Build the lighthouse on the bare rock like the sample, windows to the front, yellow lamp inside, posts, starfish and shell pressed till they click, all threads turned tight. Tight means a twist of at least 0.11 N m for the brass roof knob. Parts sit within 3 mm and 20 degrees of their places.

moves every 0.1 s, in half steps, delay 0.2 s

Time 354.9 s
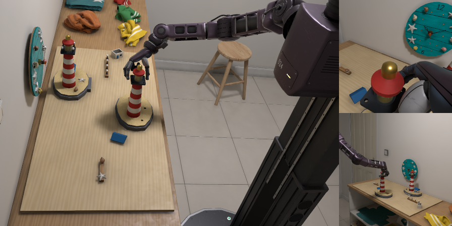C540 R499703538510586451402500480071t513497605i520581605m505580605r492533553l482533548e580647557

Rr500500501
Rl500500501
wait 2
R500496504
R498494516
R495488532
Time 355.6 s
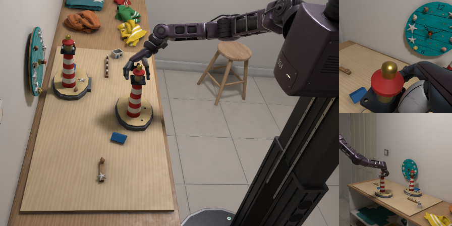C540 R499703538510586451402500480072t513497605i520582605m506582605r492533555l482533550e580647557

R492484543
R489480550
R489480550
R492484539
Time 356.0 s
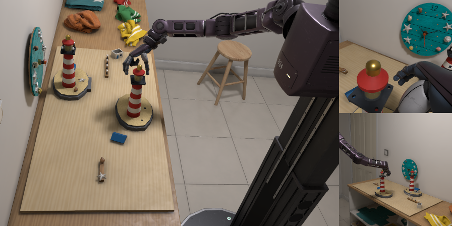C540 R498701545510586451402500480072t513497605i520582605m506582605r492533555l482533550e578646557

R496488524
R499494510501500502500
hold
hold
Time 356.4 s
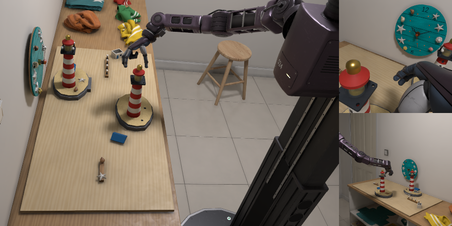C540 R496698552510586451402500480072t513497605i520582605m506582605r492533555l482533550e573643557

hold
Rm500499500
Rt500498499i498502500m499488498
Rt500496499i496505500m498466485
Rt500494499i494506499m499461470
Rt500494499i495504499m501471461
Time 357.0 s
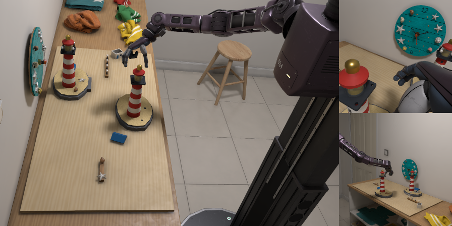C540 R496698552510586451402500480071t513497605i520582605m505578605r492533555l482533550e573643557

Ri497502499
hold
hold
hold
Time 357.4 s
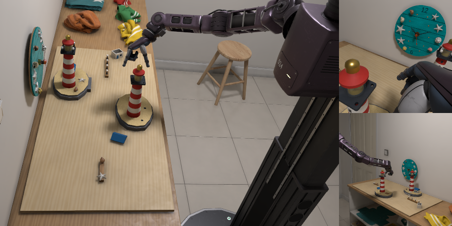C540 R496698552510586451402500480060t513490603i513588604m505537564r492533555l482533550e573643557

R502492496500506500500t500511501i500489501
R505482492499514498500i500488501
R508468487497526499500t500514501i500488500
R510458482497536499500t500512500i500491499
